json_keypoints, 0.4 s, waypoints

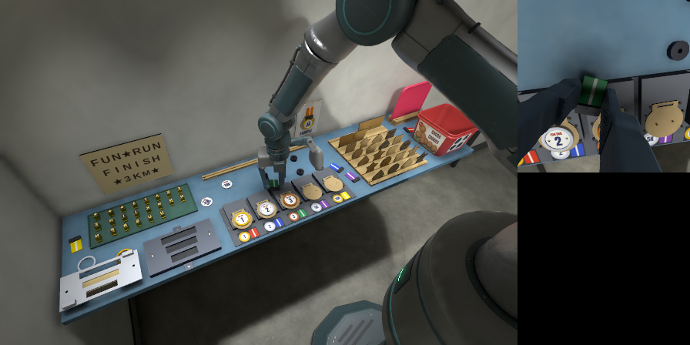R 593 -9 45, -5 -7 -100, -64 -77 8, 29. Base. Camera 195 440 733, 51 -46 -73, -67 -74 0
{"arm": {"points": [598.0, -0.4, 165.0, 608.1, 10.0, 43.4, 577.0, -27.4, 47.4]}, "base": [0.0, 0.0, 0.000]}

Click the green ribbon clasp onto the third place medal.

{"arm": {"points": [580.2, -11.5, 162.4, 582.2, -2.7, 40.9, 569.6, -42.8, 45.1]}}
